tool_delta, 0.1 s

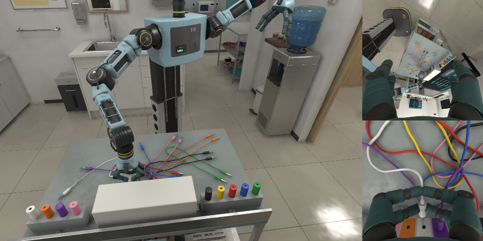R -216 689 559, 1 100 -5, 99 0 12, 0, tips 19 -5 107, 19 5 106, -19 11 107, -19 -11 107. L 408 188 976, -33 91 -23, 57 0 -82, 112, tips 19 66 131, 19 -66 131, -19 -66 131, -19 66 131. Base. Camera 734, 0 57 82, 100 1 0

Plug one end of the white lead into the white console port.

R495501501500501500500t500515485i500479477m500478477r500522477 L500500500500500500500 B500500500
